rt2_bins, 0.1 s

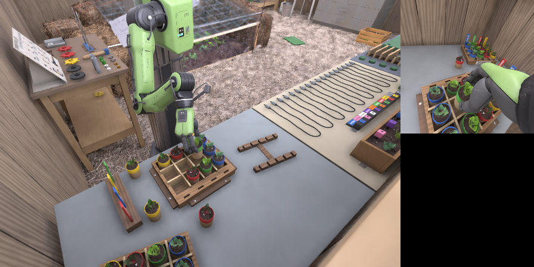R 520 -312 947, 23 16 -96, 51 -86 -2, 40, tips 15 19 124, 24 74 125, 6 74 125, -10 42 57. Base. Camera 892 -649 1485, -52 50 -69, 71 71 -2

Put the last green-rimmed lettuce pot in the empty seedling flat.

0 128 128 125 126 129 133 188 128 128 128 128 128 128 128 128 128 128 128 128 128 128 128
